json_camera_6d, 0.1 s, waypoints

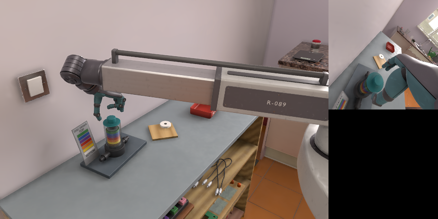R -197 11 980, 1 87 49, 70 -36 62, 75, tips 15 3 122, 23 93 122, 6 93 123, -9 32 78, -18 32 70. Base. Camera 1535, -1 -87 -48
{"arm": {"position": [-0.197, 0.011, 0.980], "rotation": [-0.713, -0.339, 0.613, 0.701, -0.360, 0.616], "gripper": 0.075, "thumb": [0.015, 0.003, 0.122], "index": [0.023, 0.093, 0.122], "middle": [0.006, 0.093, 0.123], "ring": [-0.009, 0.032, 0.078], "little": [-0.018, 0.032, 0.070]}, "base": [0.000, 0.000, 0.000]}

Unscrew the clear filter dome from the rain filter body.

{"arm": {"position": [-0.196, 0.035, 0.993], "rotation": [-0.709, -0.342, 0.617, 0.706, -0.356, 0.613], "gripper": 0.074, "thumb": [0.015, 0.002, 0.122], "index": [0.024, 0.093, 0.122], "middle": [0.006, 0.093, 0.123], "ring": [-0.009, 0.031, 0.077], "little": [-0.018, 0.032, 0.071]}, "base": [0.000, 0.000, 0.000]}
